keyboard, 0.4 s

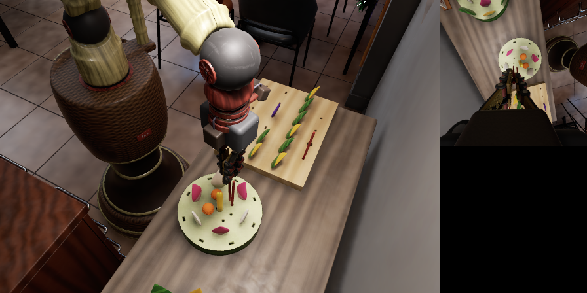R 11 547 352, 0 100 0, -74 0 68, 6. Base. Camera 1640, -1 80 60, 100 1 0

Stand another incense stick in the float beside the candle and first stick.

> f62
